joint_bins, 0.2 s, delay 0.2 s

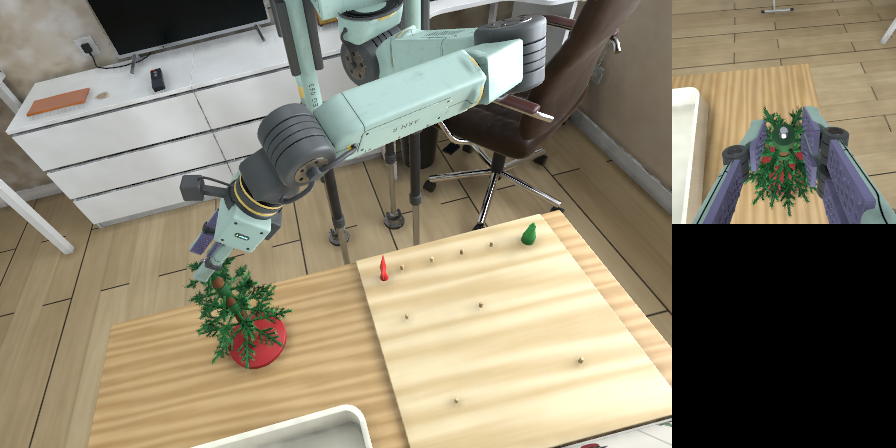R joints -25 108 82 97 49 55 32, 651 -395 276, -13 -70 -71, -98 18 0, 33. Torso joints 613. Camera 1044 -230 718, -66 5 -75, 25 96 -15

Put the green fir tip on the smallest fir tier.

123 130 122 127 124 135 130 69 128
